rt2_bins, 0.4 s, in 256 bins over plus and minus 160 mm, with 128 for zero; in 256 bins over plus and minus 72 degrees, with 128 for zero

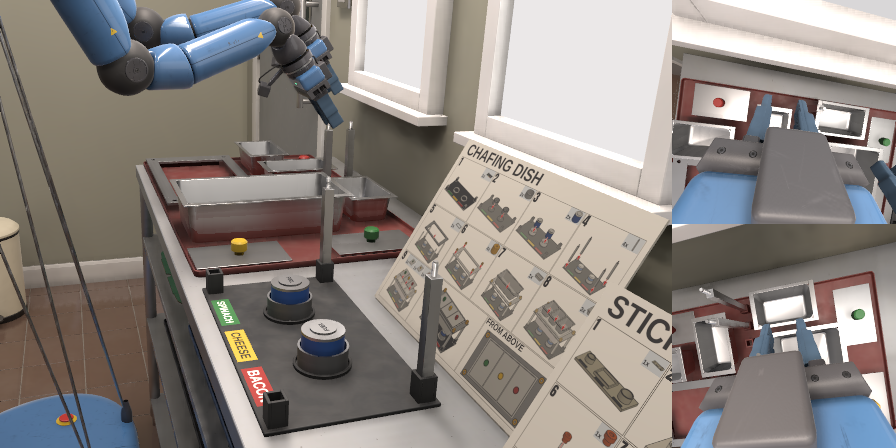R 667 -61 221, 57 0 -82, 0 -100 0, 34. L 749 159 256, 57 -1 -82, 0 -100 1, 34. Base. Camera 151 -1456 490, 34 88 -32, 94 -34 4

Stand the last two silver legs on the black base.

0 139 201 128 128 128 128 162 144 162 133 128 129 129 162 128 128 128
